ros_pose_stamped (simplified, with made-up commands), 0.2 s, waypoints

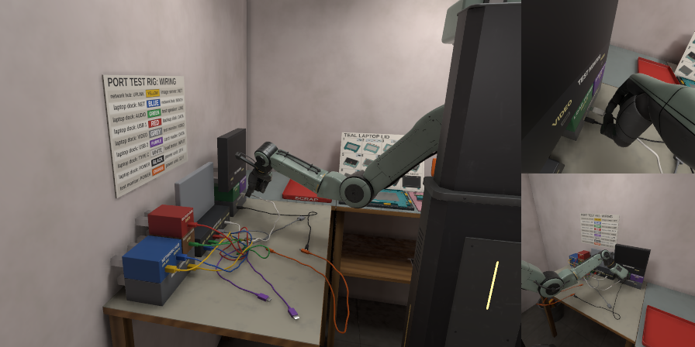R 400 669 81, 0 38 -93, 100 -4 -2, 0, tips 22 46 129, 25 64 132, 8 55 75, -13 52 67. Base. Camera -871 313 545, 94 23 -27, 24 -97 1
pose: {position: {x: 0.3995, y: 0.6691, z: 0.0808}, orientation: {x: -0.709, y: -0.678, z: -0.133, w: 0.140}}
gripper: {position: 0.0000}
thumb: {thumb_x: 0.0221, thumb_y: 0.0460, thumb_z: 0.1290}
index: {index_x: 0.0248, index_y: 0.0644, index_z: 0.1315}
middle: {middle_x: 0.0082, middle_y: 0.0545, middle_z: 0.0754}
ring: {ring_x: -0.0133, ring_y: 0.0519, ring_z: 0.0671}
base: {forward: 0.0000, left: 0.0000, turn_left: 0.000}

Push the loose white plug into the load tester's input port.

pose: {position: {x: 0.3994, y: 0.6743, z: 0.0812}, orientation: {x: -0.700, y: -0.691, z: -0.134, w: 0.124}}
thumb: {thumb_x: 0.0230, thumb_y: 0.0510, thumb_z: 0.1270}
index: {index_x: 0.0258, index_y: 0.0593, index_z: 0.1285}
middle: {middle_x: 0.0082, middle_y: 0.0545, middle_z: 0.0753}
ring: {ring_x: -0.0134, ring_y: 0.0519, ring_z: 0.0670}
base: {forward: 0.0000, left: 0.0000, turn_left: 0.001}
